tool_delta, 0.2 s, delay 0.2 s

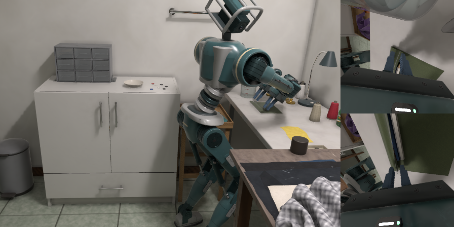R 627 622 1840, -54 84 -4, 84 54 6, 16. L 612 624 2032, -54 84 -4, 84 54 6, 16. Base. Camera 1416, 1 35 94, 100 -4 0

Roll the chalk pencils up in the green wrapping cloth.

R500504498499500500500 L500504498499500500500 B500500500
